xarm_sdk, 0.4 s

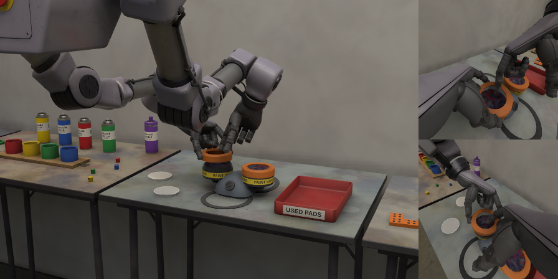R 560 -71 130, -42 21 -89, 82 52 -26, 59, tips 15 -4 124, 25 96 125, 5 44 74, -11 40 66, -27 38 60. L 597 -12 99, -31 -54 -78, -90 42 7, 52, tips 14 -3 125, 25 -95 125, 5 -45 62, -12 -43 56, -28 -40 51. Base. Camera -651 -733 499, 84 49 -24, 51 -86 -1
right.set_servo_cartesian([559.7, -71.2, 129.7, -163.5, -22.6, 115.8])
right.set_gripper_position(518)
right.move_thumb(15.2, -3.6, 124.4)
right.move_index(25.0, 96.2, 125.4)
right.move_middle(5.0, 43.6, 74.3)
right.move_ring(-11.3, 40.1, 66.2)
right.move_little(-27.1, 37.8, 59.9)
left.set_servo_cartesian([596.8, -11.9, 98.8, 175.2, -38.7, -112.1])
left.set_gripper_position(458)
left.move_thumb(13.9, -3.1, 124.7)
left.move_index(24.9, -94.9, 125.5)
left.move_middle(5.0, -44.9, 62.3)
left.move_ring(-11.8, -42.8, 55.8)
left.move_little(-27.7, -39.9, 51.4)
base.move(0.0, 0.0, 0.0)

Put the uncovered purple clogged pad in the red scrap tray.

right.set_servo_cartesian([573.3, -56.8, 142.5, -167.4, -28.8, 113.6])
right.set_gripper_position(493)
right.move_thumb(15.2, -1.9, 124.4)
right.move_index(24.8, 94.4, 125.4)
right.move_middle(5.0, 43.1, 74.7)
right.move_ring(-11.3, 40.1, 66.7)
right.move_little(-27.1, 37.3, 59.6)
left.set_servo_cartesian([589.8, 62.3, 123.2, 174.9, -38.8, -112.2])
left.set_gripper_position(321)
left.move_thumb(21.0, -47.5, 117.3)
left.move_index(20.0, -45.4, 117.2)
left.move_middle(5.0, -44.9, 62.2)
left.move_ring(-11.7, -43.3, 55.9)
left.move_little(-27.5, -40.0, 51.3)
base.move(0.1, 0.2, 0.0)
